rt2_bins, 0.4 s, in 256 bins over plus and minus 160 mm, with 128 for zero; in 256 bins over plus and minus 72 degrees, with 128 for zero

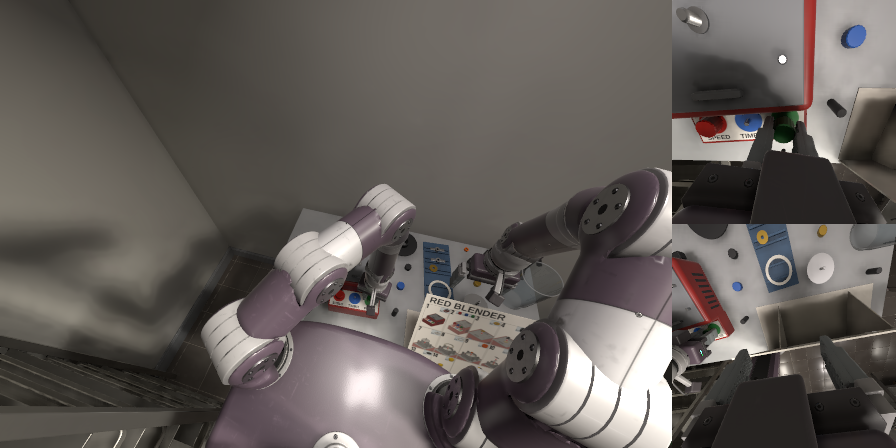R 365 -257 320, 0 0 -100, 0 -100 0, 94. L 344 -10 106, 0 0 -100, -16 -99 0, 28. Base. Camera 13 19 962, 57 16 -81, 28 -96 0

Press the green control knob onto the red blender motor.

0 128 128 128 128 128 128 0 129 127 124 128 128 128 255 128 128 128
